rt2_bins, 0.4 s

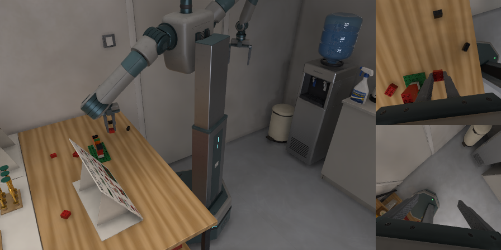R -42 -538 326, 0 0 -100, -95 -31 0, 128. L 379 347 82, 0 0 -100, -52 -85 0, 30. Base. Camera -820 1315 1030, 46 -71 -53, -84 -55 0

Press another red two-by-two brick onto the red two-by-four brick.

0 128 128 128 128 128 128 0 134 186 165 128 128 134 214 128 128 128
